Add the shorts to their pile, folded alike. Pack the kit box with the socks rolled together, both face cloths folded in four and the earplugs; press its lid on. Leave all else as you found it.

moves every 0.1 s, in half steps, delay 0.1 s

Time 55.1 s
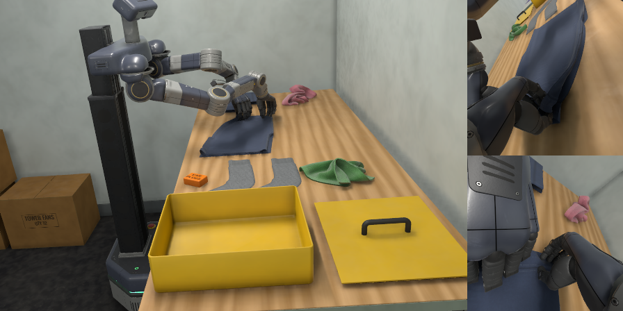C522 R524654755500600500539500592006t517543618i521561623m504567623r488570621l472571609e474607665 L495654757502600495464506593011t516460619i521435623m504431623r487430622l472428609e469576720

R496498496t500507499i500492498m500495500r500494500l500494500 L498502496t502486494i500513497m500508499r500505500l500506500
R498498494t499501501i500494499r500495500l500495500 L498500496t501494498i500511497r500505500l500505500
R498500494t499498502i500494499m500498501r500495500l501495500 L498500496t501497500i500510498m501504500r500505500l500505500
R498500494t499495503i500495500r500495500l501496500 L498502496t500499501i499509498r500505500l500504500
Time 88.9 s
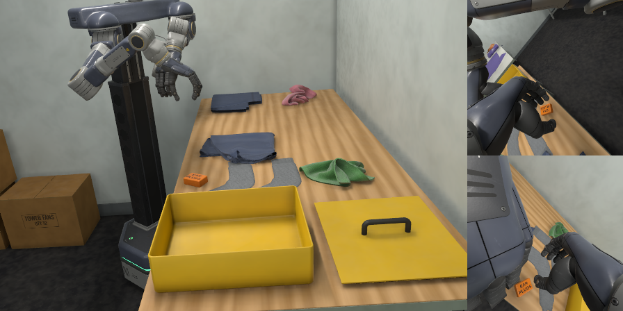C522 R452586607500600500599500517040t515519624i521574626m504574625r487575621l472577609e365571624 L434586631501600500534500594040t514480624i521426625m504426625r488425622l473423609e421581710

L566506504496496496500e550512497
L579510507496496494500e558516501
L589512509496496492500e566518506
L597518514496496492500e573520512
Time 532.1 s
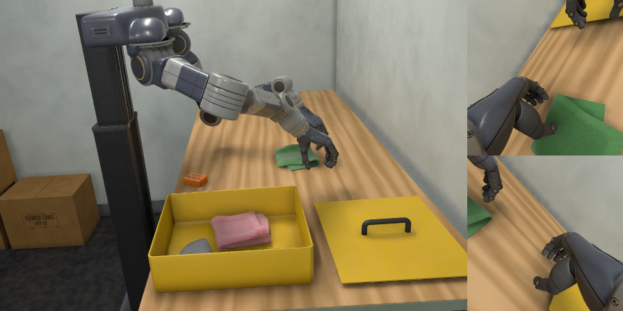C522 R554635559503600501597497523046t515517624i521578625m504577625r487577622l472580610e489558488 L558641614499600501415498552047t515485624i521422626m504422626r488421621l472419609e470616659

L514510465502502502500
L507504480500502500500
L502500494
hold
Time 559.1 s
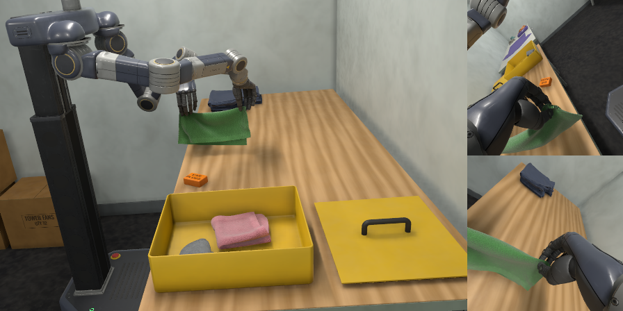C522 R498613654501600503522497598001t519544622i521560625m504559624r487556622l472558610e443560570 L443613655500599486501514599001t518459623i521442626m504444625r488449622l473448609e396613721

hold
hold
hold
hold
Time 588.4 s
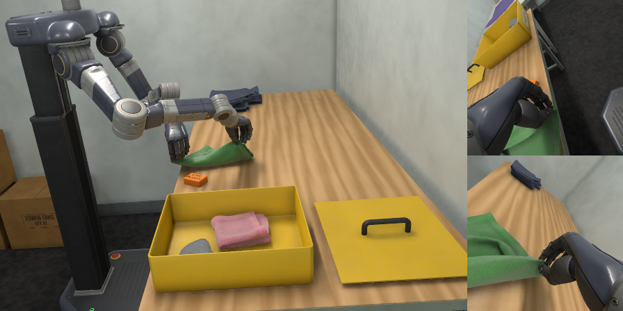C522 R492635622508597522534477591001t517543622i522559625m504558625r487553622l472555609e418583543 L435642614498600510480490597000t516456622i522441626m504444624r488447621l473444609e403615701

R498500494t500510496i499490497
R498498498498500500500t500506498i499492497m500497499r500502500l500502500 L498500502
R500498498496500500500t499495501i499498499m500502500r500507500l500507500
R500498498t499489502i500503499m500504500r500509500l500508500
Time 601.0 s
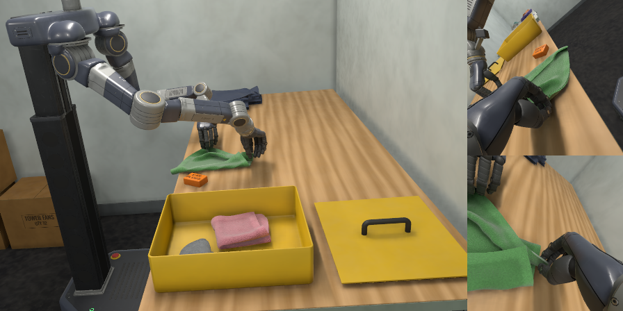C522 R504648621503600507538492592000t517543622i521558626m503556625r487551622l472553609e430580556 L458650658501599487491513599000t517454621i521445624m504443624r488446621l472444609e387618713

R501472514 L492468492504498502500
R499472516 L492468492502498502500
R501470514 L491466490502496500500
R499470514498500500500 L487466489502496500500e506496508
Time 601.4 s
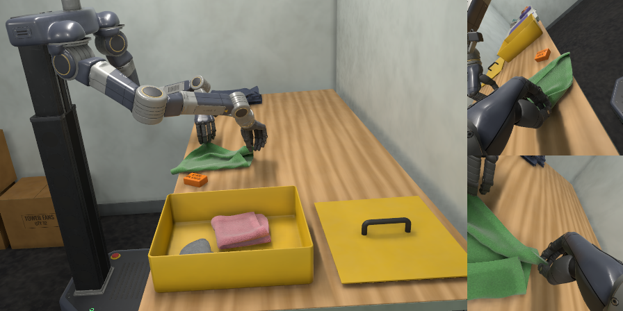C522 R505642624502600505539494592000t517543622i521558626m503556625r487551622l472553609e432577556 L457644657501599490490510599000t517454621i521445624m504443624r488446621l472444609e389617714

R499470512 L485466489502496500500
R499468512 L487468491500494500500
R499470514 L487468489500496500500
R499470514 L485468487502496500500
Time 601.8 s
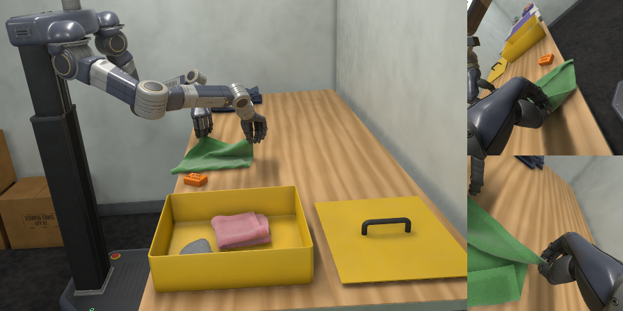C522 R505636627502600504538495592000t517543622i521558626m503556625r487551622l472553609e434573556 L455636655501600491486509599000t517454621i521445624m504443624r488446621l472444609e389617714

R499470512 L485468487502496500500
R499470512e512480505 L485470489500496500500
R499472510 L485472489500496500500
R497474510498500500500 L485474487
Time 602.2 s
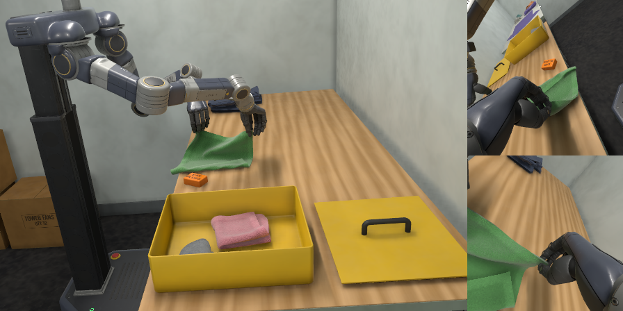C522 R505629629502600504538495592000t517543622i521558626m503556625r487551622l472553609e435570556 L452629652502600492483508598000t517453621i521445624m504443624r488446621l472444609e391617714

R497474510 L485476487502498500500
R499476510 L485478489502496500500
R498482506 L487482491
hold
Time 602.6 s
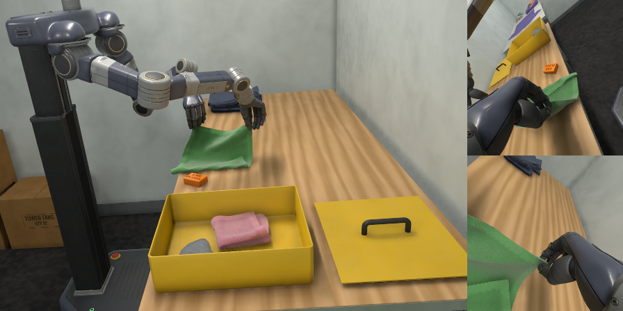C522 R505624631502600503538496592000t517543622i521558626m503555625r487551622l472553609e436566557 L449624649502600493481507598000t517453621i521445624m504443624r488446621l472444609e392616714

R498498500
hold
hold
hold
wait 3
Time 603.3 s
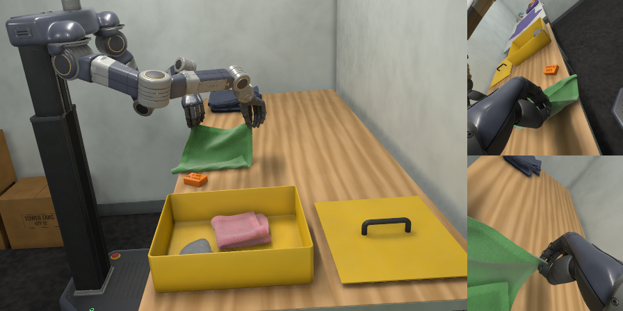C522 R505623632502600503538496592000t517543622i521558626m503555625r487551622l472553609e437566557 L448623648502600493481507598000t517453621i521445624m504443624r488446621l472444609e393616714

R496486504 L494488498500498500500
R494474508 L490474497498498500500
R493470510500498500500 L486468495496498500500
R492470508 L484468495
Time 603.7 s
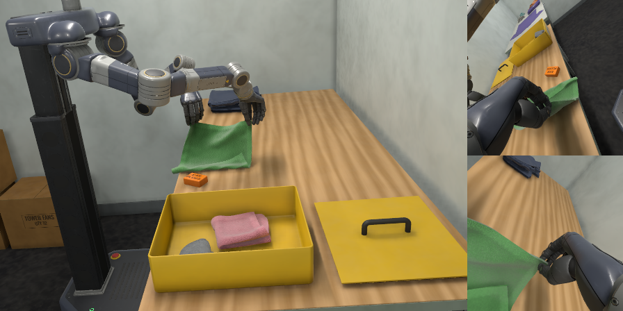C522 R505620633502600503538496592000t517543622i521558626m503555625r487551622l472553609e437565557 L447620648502600492479508598000t517453621i521445624m504443624r488446621l472444609e394616714

R492466508e506480502 L484468493498498498500
R492466506e506476500 L485468491498498498500
R490466507 L485466491496498500500
R490466505500498500500 L483464489496498500500
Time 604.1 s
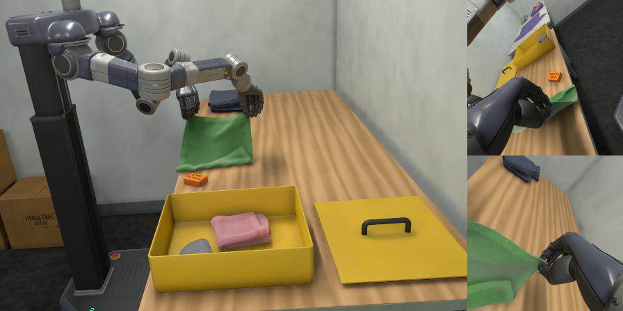C522 R504613634502600503538496593000t517543622i521558626m503555625r487551622l472553609e438561556 L444613646502599490478510597000t516453621i521444624m504443624r488446621l472444609e396615715

R490464505 L483464487496496498500
R490464503 L483466487
R490464501 L483466487496498500500
R488466501 L483466485496498500500
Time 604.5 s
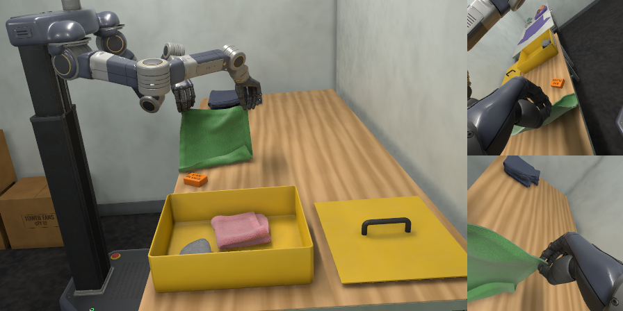C522 R502606635502600503537496593000t517543622i521558626m503555625r487551622l472553609e438557555 L441605643503599487476513596000t516453621i521445624m504443624r488446621l472444609e400613715

R488466499e500480494 L483466483496498498500
R488464497502498500500e500480494 L483466483496498498500
R488466493e495484490 L483466481496498498500e528484502
R485466491 L483468479496498498500e532482500
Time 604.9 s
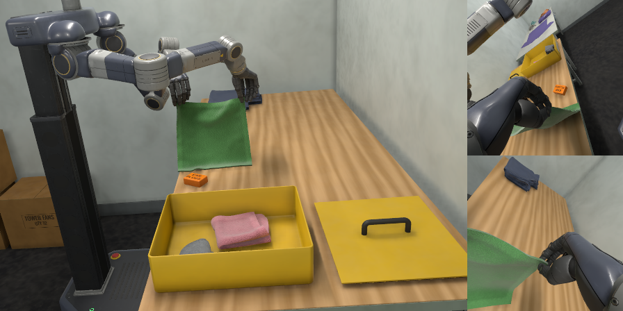C522 R500598635502600504536496593000t517543622i521558626m503555625r487551622l472553609e437553553 L438598639504599484475516595000t516453621i521445624m504443624r488446621l472444609e406611715

R485466487 L483470479496498500500
R487468485502500500500 L485468479496498500500
R485470483 L485470477496498498500
R485470481502498500500 L485472475496498498500
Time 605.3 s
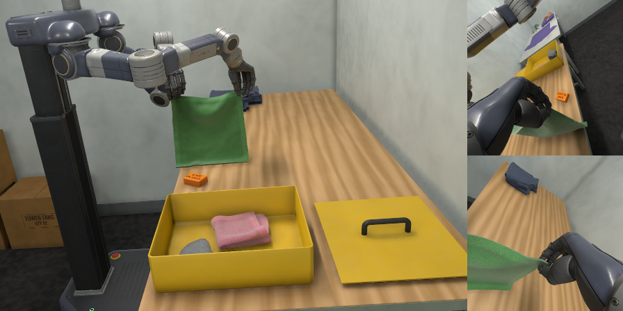C522 R497591632502600505536495593000t517543622i521558626m503555625r487551622l472553609e436550550 L435591634505598482473519594000t516453621i521445624m504443624r488446621l472444609e413607714

R485472483 L485472475496498498500
R485474481 L485474477496498498500
R485474481 L487476477496498498500
R487474479e489488483 L487478477496498498500
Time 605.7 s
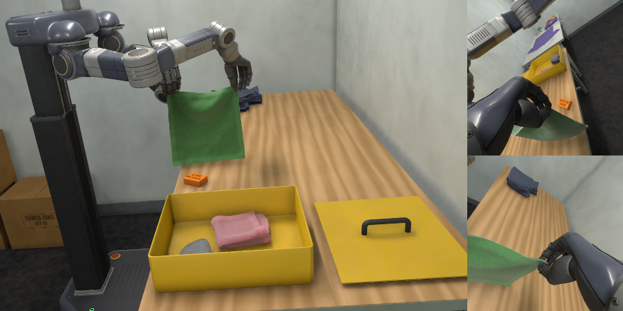C522 R494585627502600506535494593000t517543622i521558626m503555625r487551622l472553609e433548546 L432585629506598479472522593000t516453621i521445624m504443624r488446621l472444609e419603711

R487478479502500500500e489490483 L487478479
R487480481e491494484 L489480481498498500500
R491486488e494498492 L493490488498498500500
Re500498502 L496496496
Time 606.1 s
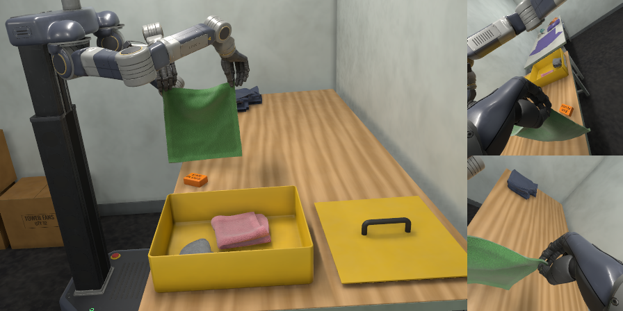C522 R492581623502600507535493593000t517543622i521558626m503555625r487551622l472553609e430546542 L430581624507597477471524593000t516453621i521445624m504443624r488446621l472444609e424599707

hold
hold
L498500502
hold
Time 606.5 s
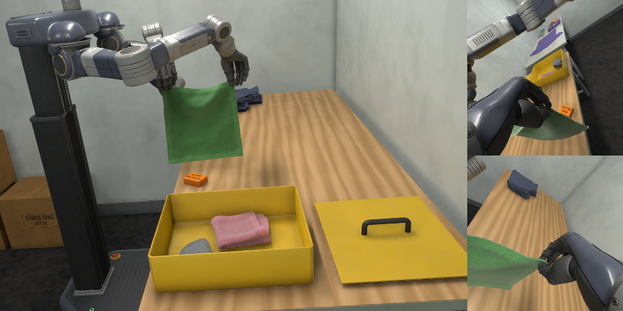C522 R492581623502600507535493593000t517543622i521558626m503555625r487551622l472553609e430546541 L430581624507597477471524592000t516453621i521445624m504443624r488446621l472444609e425599706

L496500502
hold
L498500502
hold
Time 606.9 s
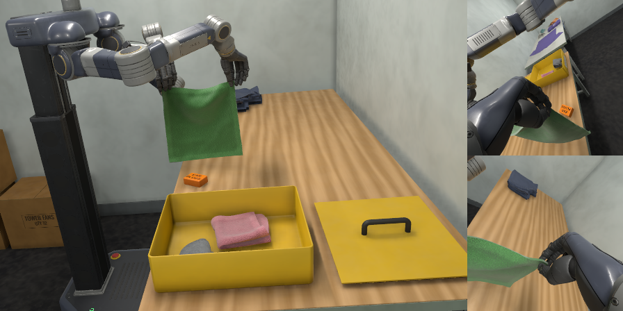C522 R492581623502600507535493593000t517543622i521558626m503555625r487551622l472553609e430546541 L430581624507597477471524593000t516453621i521445624m504443624r488446621l472444609e425599706

L498500502
hold
hold
hold
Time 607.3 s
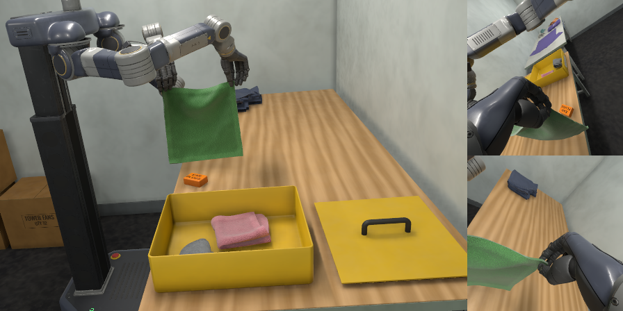C522 R492581623502600507535493593000t517543622i521558626m503555625r487551622l472553609e430546541 L430581624507597477471524592000t516453621i521445624m504443624r488446621l472444609e425599706

hold
hold
hold
hold
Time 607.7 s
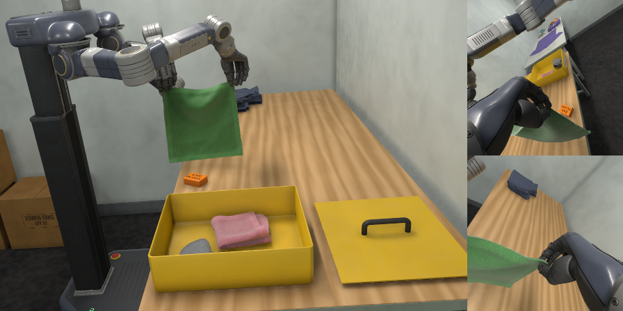C522 R492581623502600507535493593000t517543622i521558626m503555625r487551622l472553609e430546541 L430581624507597477471524593000t516453621i521445624m504443624r488446621l472444609e425599706

hold
hold
hold
hold
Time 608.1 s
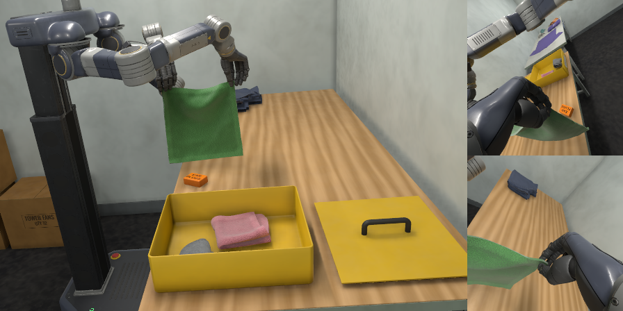C522 R492581623502600507535493593000t517543622i521558626m503555625r487551622l472553609e430546541 L430581624507597477471524593000t516453621i521445624m504443624r488446621l472444609e425599706

hold
hold
hold
hold
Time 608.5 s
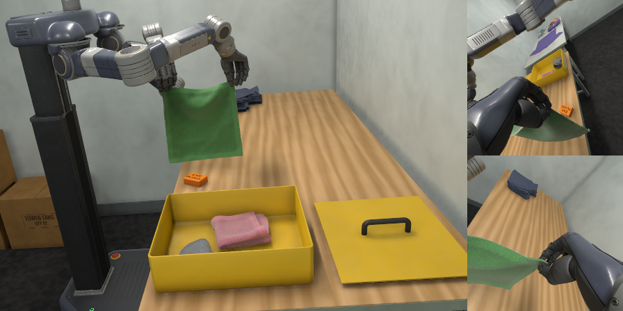C522 R492581623502600507535493593000t517543622i521558626m503555625r487551622l472553609e430546541 L430581624507597477471524593000t516453621i521445624m504443624r488446621l472444609e425599706

hold
hold
hold
hold
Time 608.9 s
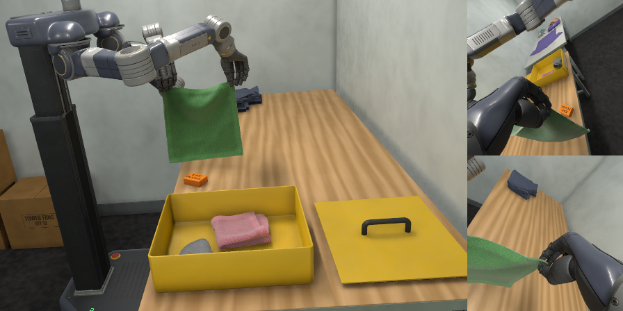C522 R492581623502600507535493593000t517543622i521558626m503555625r487551622l472553609e430546541 L430581624507597477471524593000t516453621i521445624m504443624r488446621l472444609e425599706

hold
hold
hold
hold
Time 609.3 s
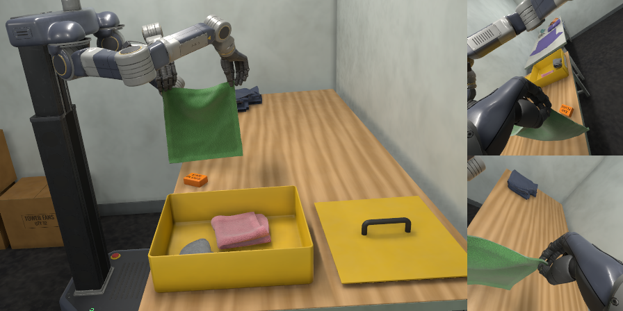C522 R492581623502600507535493593000t517543622i521558626m503555625r487551622l472553609e430546541 L430581624507597477471524593000t516453621i521445624m504443624r488446621l472444609e425599706

hold
hold
hold
hold
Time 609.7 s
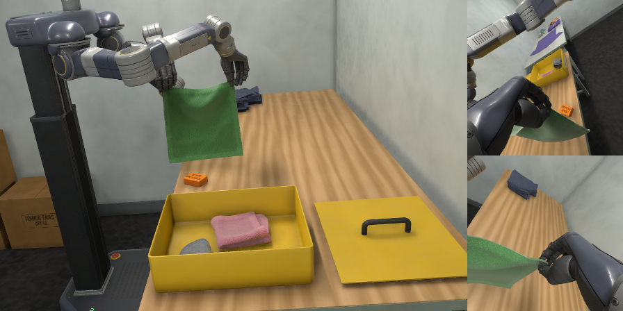C522 R492581623502600507535493593000t517543622i521558626m503555625r487551622l472553609e430546541 L430581624507597477471524593000t516453621i521445624m504443624r488446621l472444609e425599706

hold
hold
hold
hold
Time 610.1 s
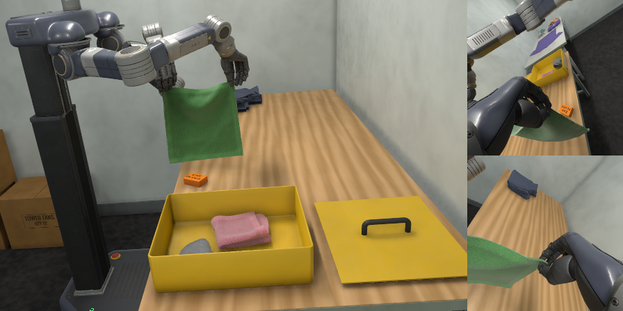C522 R492581623502600507535493593000t517543622i521558626m503555625r487551622l472553609e430546541 L430581624507597477471524593000t516453621i521445624m504443624r488446621l472444609e425599706

hold
hold
hold
R499504490 L495504490
R501510480 L495510478
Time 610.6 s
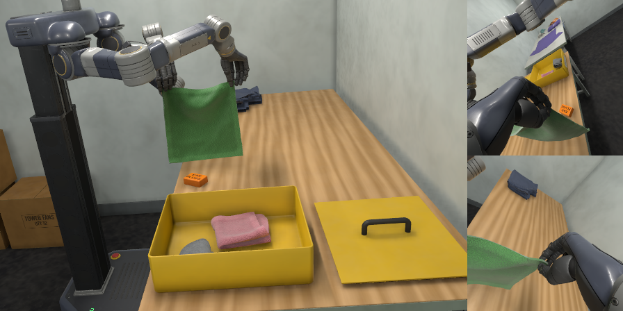C522 R492581623502600507535493593000t517543622i521558626m503555625r487551622l472553609e430546541 L430581624507597477471524592000t516453621i521445624m504443624r488446621l472444609e425599706

R501512476 L495512476
R499510482 L495512482
R500512492 L494512492
R498514500 L494512500
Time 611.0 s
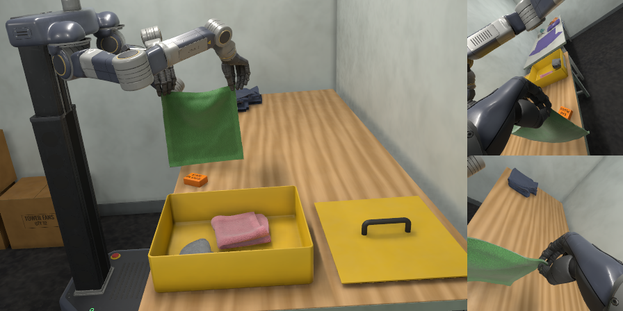C522 R493584618502600507535493593000t517543622i521558626m503555625r487551622l472553609e428548539 L429584619507597477471524593000t516453621i521445624m504443624r488446621l472444609e424600704

R498514508498500498500 L496514508
R499516514 L499516514
R497518520498498500500 L499518520502500500500
R497518524e513500515 L497518524
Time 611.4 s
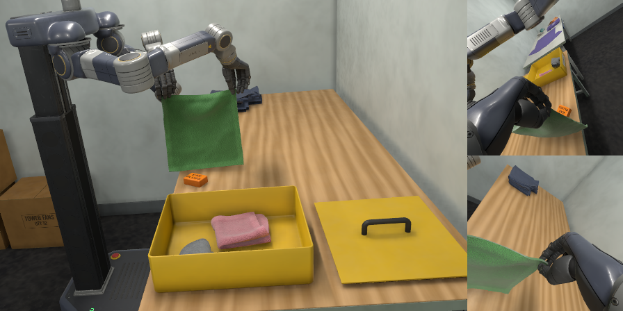C522 R493587620502600506535493593000t517543622i521558626m503555625r487551622l472553609e428550540 L429587621507597477471524593000t516453621i521445624m504443624r488446621l472444609e421603706

R498518526 L498518526
R498516526498502500500 L498518526502500500500
R497518524 L499518524
R499518522 L499518522
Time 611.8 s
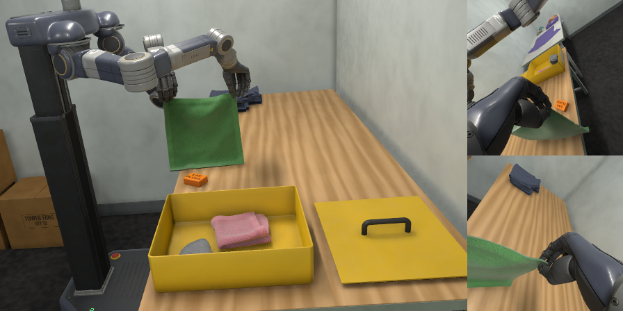C522 R493592625502600505535495593000t517543622i521558626m503555625r487551622l472553609e431550543 L429592626507597478471523593000t516453621i521445624m504443624r488446621l472444609e414607709

R499518522498500500500 L497518520502500502500
R497516522 L497518520
R497518522 L497520522
R497518522498500500500 L497520522502500500500
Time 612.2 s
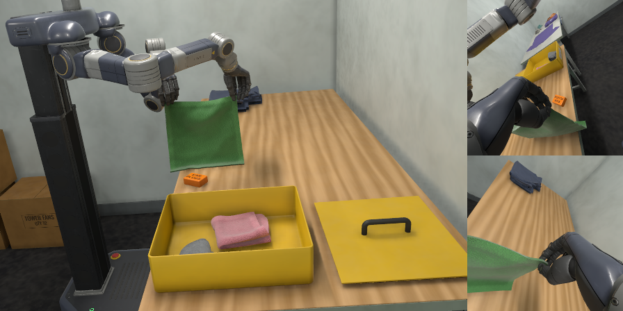C522 R493596630502600504535496594000t517543622i521558626m503555625r487551622l472553609e433552546 L429596631506598479470522593000t516453621i521445624m504443624r488446621l472444609e406611711

R499518522 L497518522
R499518524498500500500e511500517 L499518522
R497520524498500502500 L499520522502500500500
R497518524 L499520522
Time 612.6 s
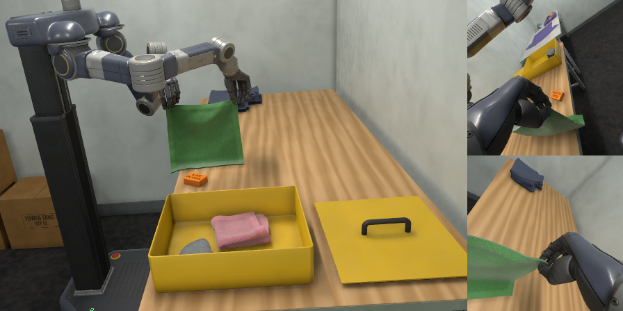C522 R493600635501600502535498594000t517543622i521558626m503555625r487551622l472553609e435553549 L429600636506598480470521593000t516453621i521445624m504443624r488446621l472444609e397615712

R497520524498500500500 L499520524
R499520522 L497520524502500500500
R497520524498500500500 L497520522
R497520524498500500500 L497520522
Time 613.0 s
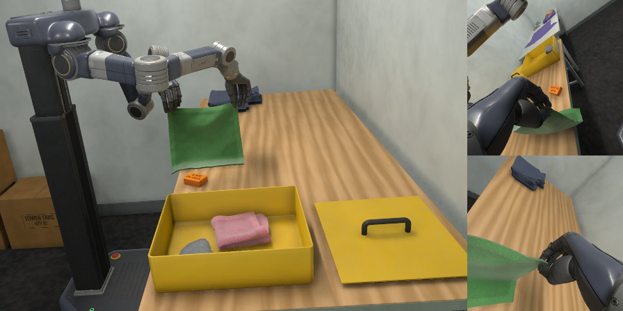C522 R493605640500600501535499594000t517543622i521558626m503555625r487551622l472553609e437554553 L429605641506598481470520593000t516453621i521445624m504443624r488446621l472444609e387619710

R500520526498500500500 L498522526502500502500
R500520526 L498522528
R498520528498500500500e509502523 L500522528
R498520530e512498527 L500520530t501491496
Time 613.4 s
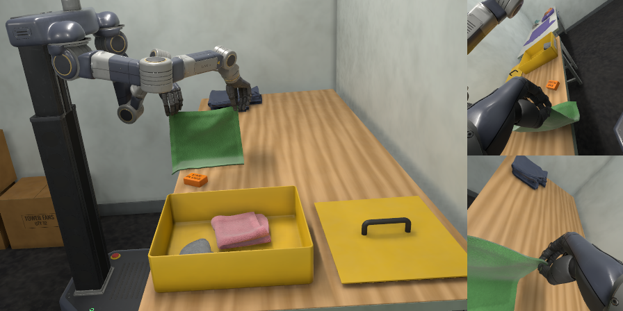C522 R493610646500600500535500594000t517543622i521558626m503555625r487551622l472553609e439556558 L429610647505598482470519594000t516453621i521444624m504443624r488446621l472444609e377621705

R498520532 L498522530i499507498
R498522530498500500500 L498522530
R500522528 L498522528502500500500
R499520524 L497522524r500501500l500501500
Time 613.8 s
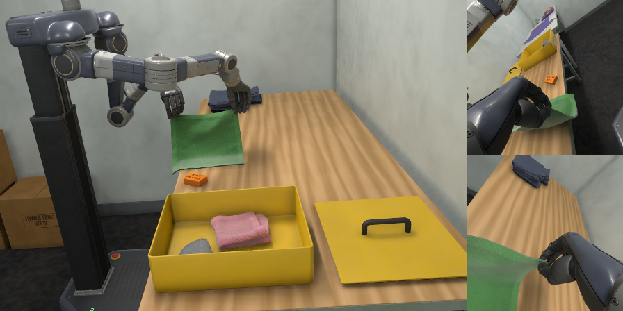C522 R493615652499600498535502594000t517543622i521558626m503555625r487551622l472553609e442557564 L430615653505598482470519594000t516453621i521445624m504443624r488446621l472444609e368622695

R497520520500500500500 L499522520
R497520516498500500500 L499520516502500500500
R499520510 L499520510
R498518504502500500500 L498520502504502502500e493496480
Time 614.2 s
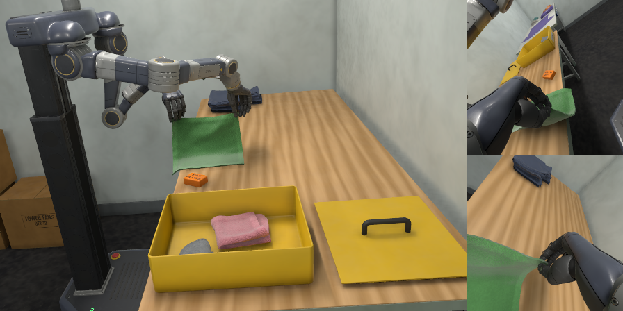C522 R493620656499600497535503594000t517543622i521558626m503555625r487551622l472553609e443559569 L430620657505598483470518594000t516453621i521445624m504443624r488447621l472445609e364621688

R498518492504500498500 L498518492508500502500e496498492
R497518480506500498500 L497518480510500501500e498500504
R496516472508500498500 L496518470510500503500e501502514
R496516468508500498500 L498516468510500503500e505502518
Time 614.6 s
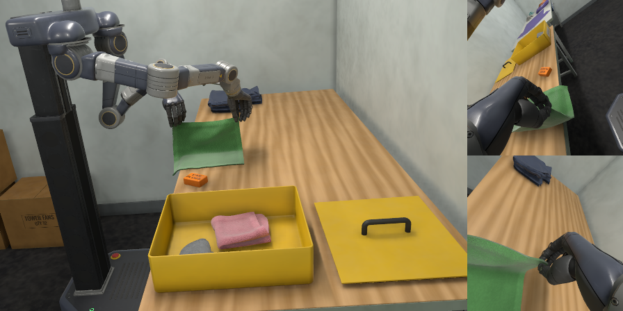C522 R493624654500600500535499594000t517543622i521558626m503555625r487551622l472553609e442563567 L430624655503599489470512595000t516453621i521445624m504443624r488447621l472445609e362621685

R496518470506500498500 L498516470510500501500
R496516474506500498500 L498518474510500501500
R499516476506500498500 L499518476508500502500
R499516476508500498500 L497516478506500502500
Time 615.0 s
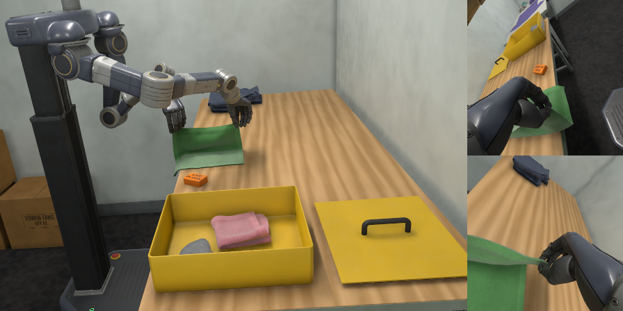C522 R493628648502600506535494593000t517543622i521558626m503555625r487551622l472553609e438567561 L430628649501600497470503595000t516453621i521445624m504443624r488447621l472445609e363621689

R497516476508500498500 L497516476506500504500
R497516478506500498500e485516483 L499516476508500502500
R497516478506500498500 L499516478508500502500
R497516478506500498500 L497516480506500502500
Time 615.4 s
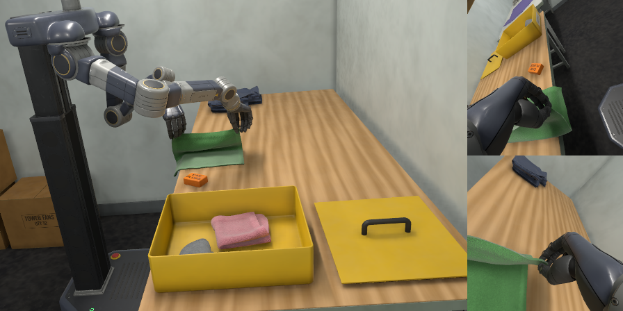C522 R493632643504599511535489593000t517543622i521558626m503555625r487551622l472553609e434572556 L430632644499600503470497595000t516453621i521445624m504443624r488447621l472445609e366621694

R497516480506500498500 L497516480506500502500
R497516480506500498500 L497516480506500502500
R499516480506500498500 L499518482506500502500
R497516482506500498500 L499516482506498502500
